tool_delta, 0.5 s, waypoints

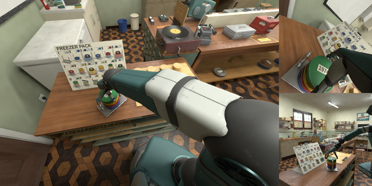R -190 481 320, 0 100 0, -71 0 70, 96, tips 15 -19 119, 21 111 122, 4 114 122. Base. Head 30 56. Camera 1421, 0 83 56, 100 0 0

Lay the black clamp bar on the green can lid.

R499500477500500500495t500512505i500483504m500488504 B500500500
